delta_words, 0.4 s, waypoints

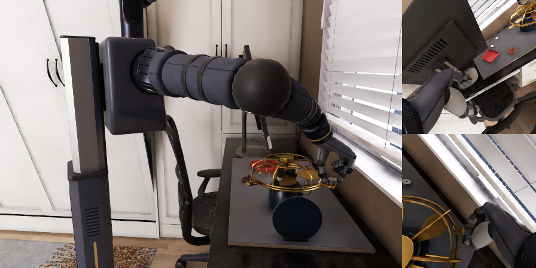R 364 313 749, -1 100 -1, 98 1 17, 18, tips 15 24 124, 15 70 125, 6 43 72, -10 39 63, -22 40 56. L -49 129 1359, 0 100 0, -100 0 8, 56, tips 15 -11 125, 24 -82 125, 6 -82 125, -10 -40 66, -22 -39 59. Base. Camera 454, 0 23 97, 100 2 0

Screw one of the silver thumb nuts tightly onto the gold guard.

R near 1 ccw 33 close 1t500500500i500500500m500500502r500500503l500500503 L right 0 open 1t500500500i500500500m500500500r500500500l500500500 B500500500
